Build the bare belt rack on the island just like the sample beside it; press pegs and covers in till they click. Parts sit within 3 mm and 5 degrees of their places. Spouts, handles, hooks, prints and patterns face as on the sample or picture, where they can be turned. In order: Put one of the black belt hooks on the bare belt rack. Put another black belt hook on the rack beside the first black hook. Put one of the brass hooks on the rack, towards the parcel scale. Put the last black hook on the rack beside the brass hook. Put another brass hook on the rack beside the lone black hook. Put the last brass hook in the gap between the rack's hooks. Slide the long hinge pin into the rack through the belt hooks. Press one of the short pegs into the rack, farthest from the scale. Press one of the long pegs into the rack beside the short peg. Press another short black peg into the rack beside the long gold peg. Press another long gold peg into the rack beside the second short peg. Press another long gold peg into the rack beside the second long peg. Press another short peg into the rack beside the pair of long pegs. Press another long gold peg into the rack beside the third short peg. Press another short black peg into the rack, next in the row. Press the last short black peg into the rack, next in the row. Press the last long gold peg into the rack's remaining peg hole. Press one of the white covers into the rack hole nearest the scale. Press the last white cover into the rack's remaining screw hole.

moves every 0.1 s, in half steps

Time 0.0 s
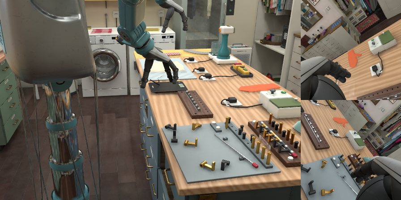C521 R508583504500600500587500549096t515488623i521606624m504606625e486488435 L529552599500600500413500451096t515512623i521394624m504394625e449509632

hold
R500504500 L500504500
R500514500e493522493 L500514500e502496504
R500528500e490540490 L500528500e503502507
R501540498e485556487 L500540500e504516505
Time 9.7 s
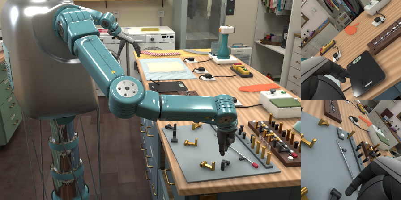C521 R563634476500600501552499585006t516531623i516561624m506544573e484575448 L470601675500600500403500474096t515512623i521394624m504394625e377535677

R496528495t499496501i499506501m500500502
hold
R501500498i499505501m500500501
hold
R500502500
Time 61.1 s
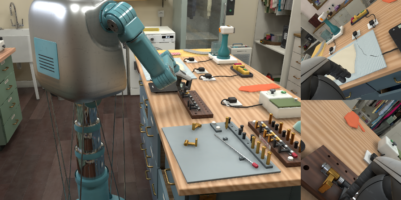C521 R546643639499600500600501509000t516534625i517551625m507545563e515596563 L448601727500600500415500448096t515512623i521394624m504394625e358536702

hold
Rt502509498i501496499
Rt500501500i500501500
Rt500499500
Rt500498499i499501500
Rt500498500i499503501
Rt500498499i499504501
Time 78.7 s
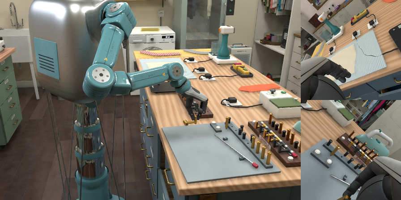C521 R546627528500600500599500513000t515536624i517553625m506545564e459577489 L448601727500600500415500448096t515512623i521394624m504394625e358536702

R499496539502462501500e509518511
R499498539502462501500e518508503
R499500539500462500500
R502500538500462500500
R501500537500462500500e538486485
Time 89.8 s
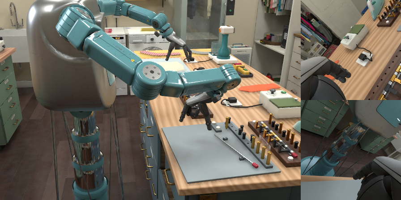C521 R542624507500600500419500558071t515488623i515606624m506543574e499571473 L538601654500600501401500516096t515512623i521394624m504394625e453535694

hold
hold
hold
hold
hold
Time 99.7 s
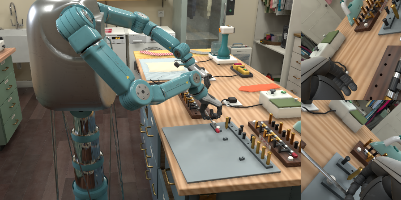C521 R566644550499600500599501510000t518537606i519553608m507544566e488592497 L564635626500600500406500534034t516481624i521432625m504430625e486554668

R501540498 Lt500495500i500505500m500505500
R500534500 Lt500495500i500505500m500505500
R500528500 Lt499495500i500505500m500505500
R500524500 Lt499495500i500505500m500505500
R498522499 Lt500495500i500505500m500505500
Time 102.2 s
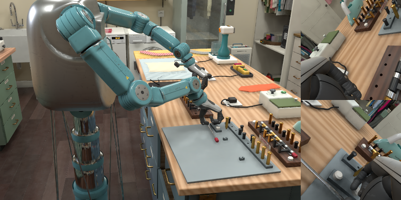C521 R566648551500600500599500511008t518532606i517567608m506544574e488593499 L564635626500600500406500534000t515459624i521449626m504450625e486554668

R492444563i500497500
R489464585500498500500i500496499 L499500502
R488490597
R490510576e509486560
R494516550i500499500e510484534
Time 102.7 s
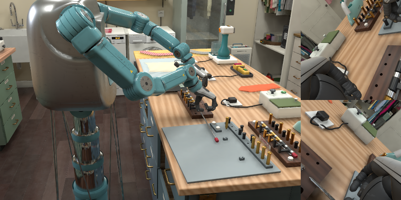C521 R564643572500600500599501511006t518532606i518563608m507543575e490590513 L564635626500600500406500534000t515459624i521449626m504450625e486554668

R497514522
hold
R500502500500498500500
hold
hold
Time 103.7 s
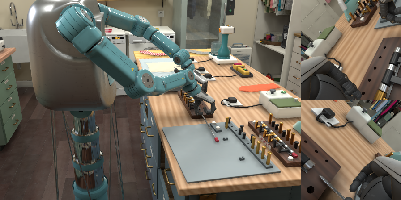C521 R564649574500600500599500512005t518532606i518562608m507543575e491589516 L564644626500600500406500534000t515459624i521449626m504450625e487559665

R501520498e507494500 L497538500
R502520501e506496502 L496530502
R502518501e505496503 L496522502e502506494
Re502498501 Lt501494498i499504498m500501499
R503506500
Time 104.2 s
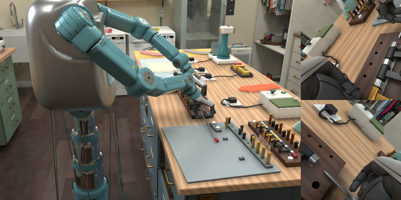C521 R563653574500600500599500512005t518532606i518562608m507543575e492588517 L564647626500600499406501534000t515458624i521449625m504450625e487561663

L497520505
Rt500502500i500497500
Rt500504500i501495500
Ri501495500
Ri501495500 L495520504
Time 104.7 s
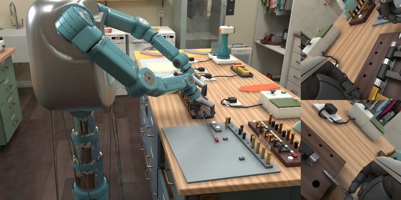C521 R563653573500600500599500512000t518536606i519558608m507543575e492588517 L564647626500600499406501534000t515458624i521449625m504450624e487561663

Rt500502500i500495500
Ri500495500
Rt500500501i500499500
Rt500499499i500499498m500500499
R502500501t501501498i501498498m500500497
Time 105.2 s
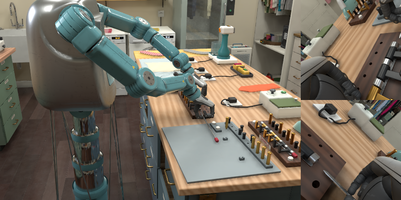C521 R563653573500600500599500512000t518536607i519554608m507543574e492588517 L564647626501600499406501534000t515458624i521449625m504450624e487561663

R502496501
R502490501t500503499i500497499m500500497
Rm500500497
R502498501m500500497
Rm500500497
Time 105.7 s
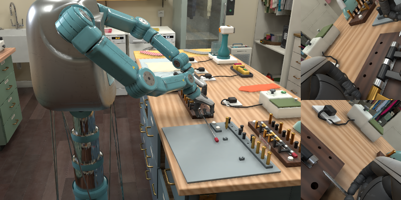C521 R563651573500600500599500512000t518537606i519553607m507543569e493588516 L564647626501600499406501534000t515458624i521449625m504450624e487561663

Rt500503499m500500497
Rm500500497
hold
R503502502
hold
R503502502
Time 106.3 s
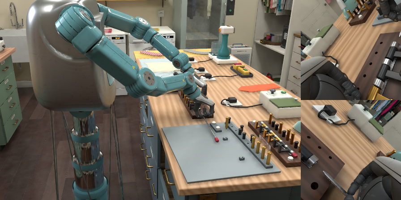C521 R563651574500600500599500512000t518537606i519553608m507543566e493588516 L564647626501600499406501534000t514458624i521449625m504450624e487561663

hold
hold
hold
R502500511
R501500520e506488516
R501500523e508486516
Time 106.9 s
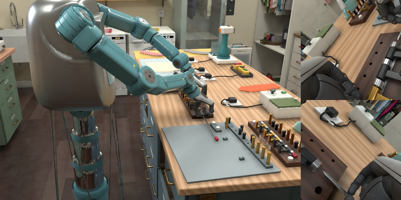C521 R563651576500600500599500512000t518537606i519553608m507543566e493586518 L564647626501600499406501534000t514458624i521449625m504450624e487561663

R502502518e508488516
R500502517e506490512
R500500514t500502499i500498499m500501500e506490509
R500502507t500501500i500499500m500501500
Rt500499500i500501500m500499500
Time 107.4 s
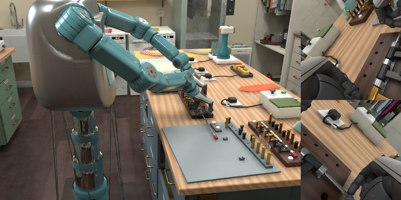C521 R563651579500600500599500512000t517537606i519553608m507544566e495584521 L564647626501600499406501534000t514458624i521449625m504450624e487561663

Rt501498500m500499500
Rt501497500i500502500
Rt500497500i499504500
Rt500495501i499508500m500500504
Rt500497500m500500506
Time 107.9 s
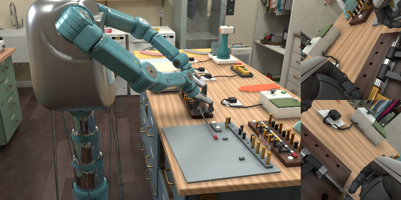C521 R563651579500600500599500512003t518533606i518558608m507543567e495584521 L564647626501600499406501534000t514458624i521449625m504450624e487561663

Rm499500506
Rm499501504
Rm500500502
Rm500500502
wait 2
R504484498e509496487
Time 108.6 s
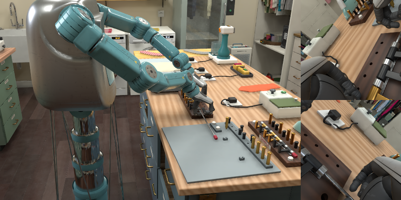C521 R563651579500600500599500512007t518531606i518563608m506543574e495584521 L564647626501600499406501534000t514458624i521449625m504450625e487561663

R505468489t500502500i500497500e518492468
R508470461t500505500i501495500e516496443
R508484433e509504425
R511494412i501495500e501508415
R511502405i500495500e495508413
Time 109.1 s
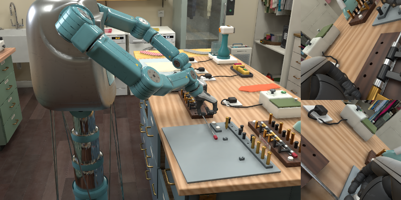C521 R565645564500600500599500512000t518536606i519557608m506543574e497584505 L564647626501600499406501534000t514458624i521449625m504450625e487561663

R512504403t500501500i500495500e493504417
R512504403500502500500t499502500i500495499e491498420
R513504402t500503500
R513504402i500498500
R512504403t500504500i500499500
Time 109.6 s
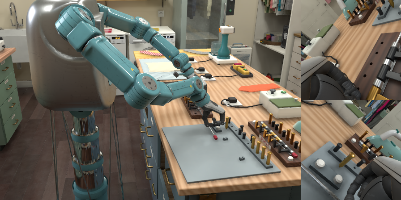C521 R568646537500600500599500511000t518539606i519552608m506543574e494584484 L564647626501600499406501534000t514458624i521449625m504450625e487561663

R511508408t500504500
R511518422t500499500
R509528443t501501498i501497498m500501499
R506534467m500500497
R503536490t501504498i501495498
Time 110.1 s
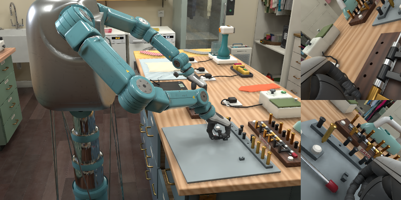C521 R569652521500600500599500511000t518540606i520551607m506543572e491583474 L564647626501600499406501534000t514458624i521449625m504450625e487561663

R502524501t500502499i500498499m500500497
Ri500498499m500500497
hold
Rm500500498
hold
R503502510
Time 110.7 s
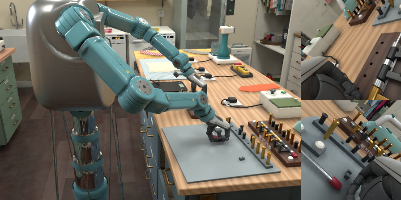C521 R569654522500600500599500511000t518539606i519551608m506543568e490584475 L564647626501600499406501534000t514458624i521449625m504450625e487561663

R502504518
R501504520t500501499e506500509
R499504519i500499499e507498507
R500498517
R504494515
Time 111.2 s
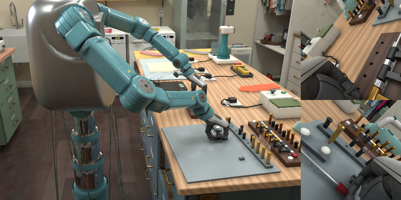C521 R569654526500600500599500511000t518539606i519551607m506543568e492584477 L564647626501600499406501534000t514458624i521449625m504450625e487561663

R506488516
R504486515
R503488517502498497500
R501494520503498492500
R498498523503500490500t500502500i500497499
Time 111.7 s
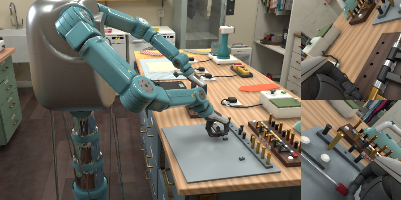C521 R569651528504600500599496511000t518539606i519551608m506543568e492584477 L564647627500600500406500534000t513458624i521450625m504450625e487560663

R497500525501500491500
R497500525501498491500
R498500523503498490500
R498500523503500490500
R498500523501500491500
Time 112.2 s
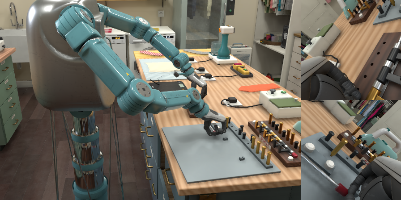C521 R569651531512599501599488511000t517539606i519551608m506543568e489587478 L564647627501600500406501534000t513458624i521450625m504450625e487560663

R497500525501498491500t501507496i502493495
R497500525501498491500t502512493i503488492m500501499
R497500525503498490500t502514492i502487491m500501498
R497500522503500492500t502513493i501489492m500500497
R498500516502500494500t503511494i502489493m500500497
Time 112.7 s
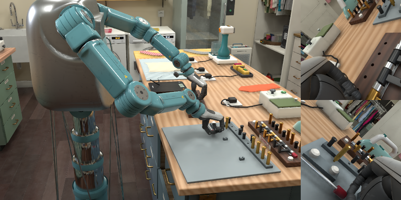C521 R569651535520598502597480511000t516541606i519550608m506544565e487589480 L564648627501600500406501534000t512457623i521450625m504449625e487561663

Rt503508495i502491494
Rt502506497i501494496m500500501
R499500512502498501500t502503499i501496498m500500503
Rm500500504
Rt501502499i500497498m500500502
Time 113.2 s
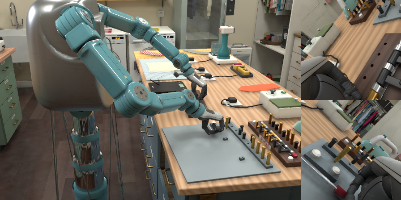C521 R569651536521598502597479511000t517540606i520551609m506544567e487590480 L564648627501600500406501534000t512457623i521450625m504449625e487561663

Rt501502499i501498498m500500501
R503498507t501501499i501498498
R503498500t501503498i501496497m500500501 L492524497
R503500492t501504498 L491528499
R504502491500500503500t501505498m500500501 L490532500
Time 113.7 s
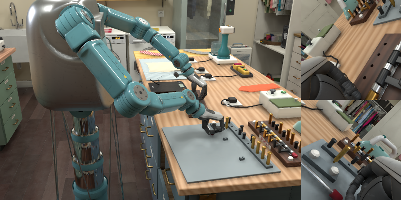C521 R569651535521598503597479512000t517540606i520551608m506544568e487589480 L564648627501600500406501534000t512457623i521450625m504449625e487561663

R504504491498500506500t501506498i501495497 L489534502
R505504496498498506500t501506497i501494496 L486536502
R503506500500498507500t501507497m500500499
R503506502499498509500t501505498i500495497m500500497
R503504502497498508500t501502499i501498498 L487536505
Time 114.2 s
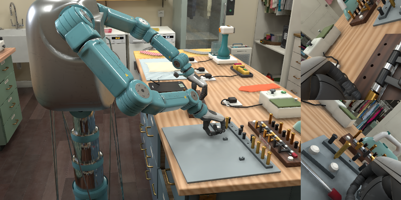C521 R569652534514599502598486513000t517540606i519551608m506544567e489588479 L565648626502600499406502534000t512457623i521450625m504449625e487561662

R503504502500500507500t501501499i501498498m500500499
R503506500500500507500
R504504501499498509500m500500501
R503504502497498508500i500499499m500500501
R503504502498498506500m500500501
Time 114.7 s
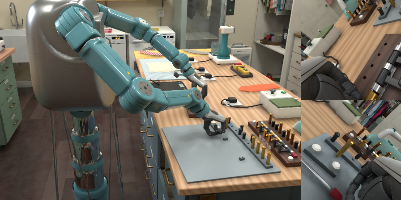C521 R569653534508600501599492514000t517540606i520552608m506544567e491586481 L565648626502600499406502534000t512457623i521450625m504449625e487561662

R504506501500498507500
R504506501500500507500
R503504502500500507500
R503504502497498508500
R503504502498498506500
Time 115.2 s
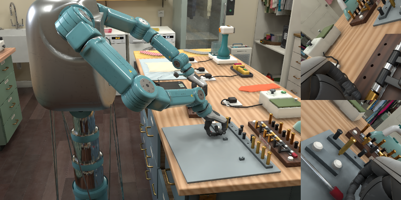C521 R569653534502600500599498515000t517540606i520552608m506544568e493585482 L565648626502600499406502534000t512457623i521450625m504449625e487561662

R503504502
R504502501500500503500
hold
hold
R497504500500502500500
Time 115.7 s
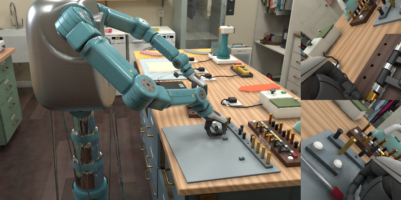C521 R569654534500600501599500515000t517540606i520552608m506544568e493584482 L565648626502600499406502534000t512457623i521450625m504449625e487561662

R491504499498506499500
R488504499500508500500
R488506504500508500500
R493506510
R498502513
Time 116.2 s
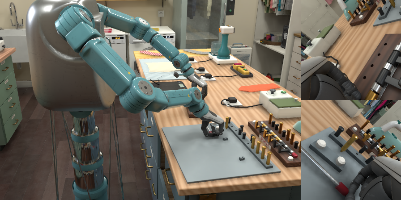C521 R566654534501600500599499510000t517540606i520552608m506544568e491586482 L565648626502600499406502534000t512457623i521450625m504449625e487561662

R496498512499502502500
R492494511t501506496i501494496m500500501e502496497
R489492512502504501500t502511493i502489492m500500499
R489492512502506501500t503513492i503487491m500500498
R489494512500506500500m500500497
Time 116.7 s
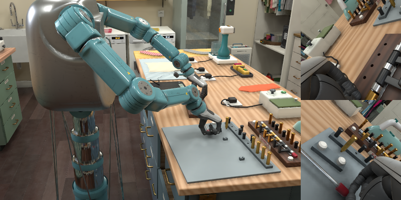C521 R563653535500600500600500506000t517541605i519551607m507544566e491586481 L565648626502600499406502534000t512457623i521450625m504449625e487561662

R490494510500504500500t503513493i503487492m500500497
R489496509500504500500
R489496509500506500500m500501498
R490496510500506500500
R490496510502506501500
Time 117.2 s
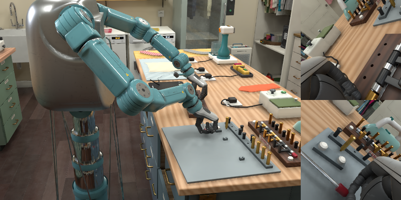C521 R560651535501600500600499501000t517541606i519551608m507545563e489588480 L565648626502600499406502534000t512457623i521450625m504449625e487561662

hold
R499500509
hold
hold
R503502517
R503502524
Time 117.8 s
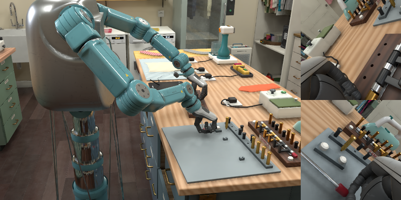C521 R559651536500600500600500499000t517541606i519551608m507545563e489588480 L565648626502600499406502534000t512457623i521450625m504449625e487561662

R502500528
R502500531500498500500
R503500534
R502500536
R501500537
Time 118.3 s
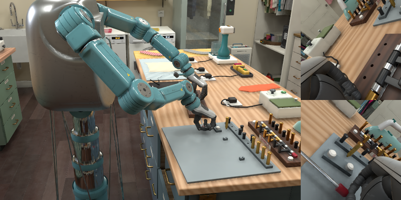C521 R559651542500600500600500499000t517541606i519551608m507545563e490589485 L565648626502600499406502534000t512457623i521450625m504449625e487561662

R502502538
R503502541500498500500
R502500543
R502500546
R503500544
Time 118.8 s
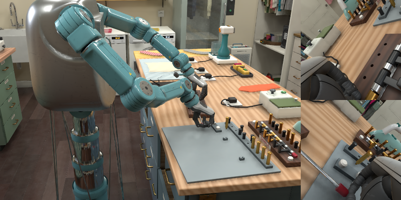C521 R559652550500600500600500499000t517541606i519551608m507545563e491590492 L565648626502600499406502534000t512457623i521450625m504449625e487561662

R502500543
R501500540e510494527
R502500528e509494519
hold
hold
hold
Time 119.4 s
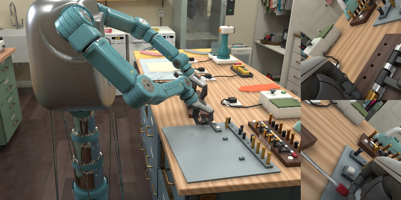C521 R559651555500600500600500500000t517541606i519551608m507545563e492589497 L565648626502600499406502534000t512457623i521450625m504449625e487561662

R502500526500498500500
R503498541500496500500
R503496551
R501496554500494500500
R500498556
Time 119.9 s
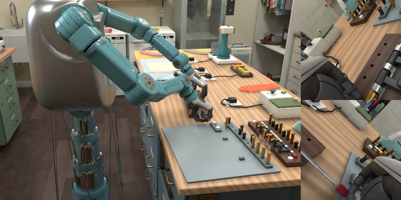C521 R559651562500600500600500502000t517541606i519551608m507545563e493588503 L565648626502600499406502534000t512457623i521450625m504449625e487561662

R501498557500496500500
R501498557502496501500
R502498556
R501498554500496500500
R501498554500494500500e509480543
